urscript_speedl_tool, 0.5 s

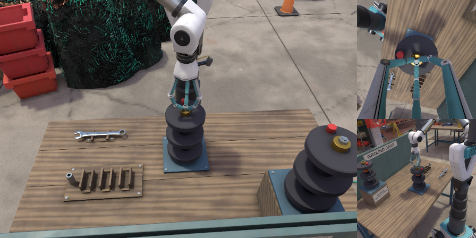R 19 681 702, 0 100 0, -14 0 -99, 14, tips 0 -12 199, 12 5 199, -13 8 199. Base. Camera 971, -1 73 68, 100 1 0

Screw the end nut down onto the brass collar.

speedl(in_tool([0.001, 0.003, 0.000, -0.01, -0.01, 2.17]), a=5)
rq_move(255)
set_thumb([0.000, 0.000, 0.000])
set_index([0.000, 0.000, 0.000])
set_middle([0.000, 0.000, 0.000])
set_base([0.000, 0.000, 0.000])
